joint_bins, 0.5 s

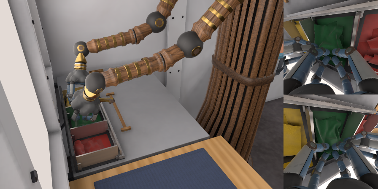R joints -17 32 24 53 20 -70 -60, 830 -40 100, 26 50 -83, 56 62 55, 21, tips 0 -20 179, 19 0 178, 0 21 180, -19 0 178. L joints -18 33 25 53 20 -71 -59, 829 37 100, 25 -50 -83, -57 61 -55, 20, tips 0 21 179, 18 0 179, 0 -18 178, -19 0 179. Torso joints 604. Base. Camera 866 998 794, -29 -79 -54, -94 35 -2

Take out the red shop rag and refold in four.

117 110 118 181 97 104 163 39 128 127 128 129 128 129 128 128 128 127 129 128 117 109 118 182 97 104 164 39 128 129 128 128 128 129 128 125 128 127 128 128 128 128 128 128
